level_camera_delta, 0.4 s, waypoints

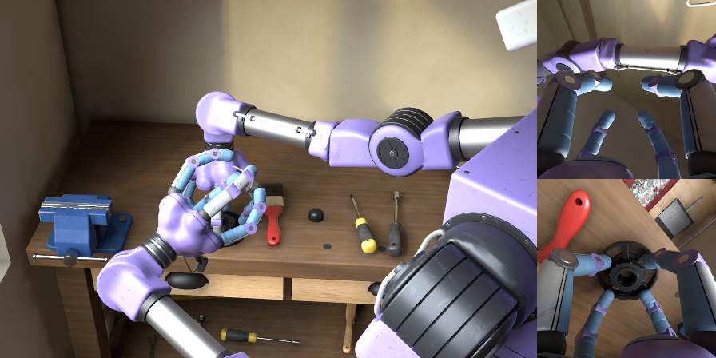R -101 1025 1281, -1 100 0, -100 0 8, 70, tips 0 -45 179, 45 0 179, 0 45 178, -45 1 179. L -47 758 1062, 70 -34 63, -31 65 70, 67, tips 0 44 178, 43 0 178, 0 -43 178, -42 0 178. Camera 1066, 0 58 81, 100 0 0

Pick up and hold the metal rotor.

R527390504512467503499t500500500i500500500m500500500r500500500 L500500500500500500504t500501500i503500501m500497500r497500500
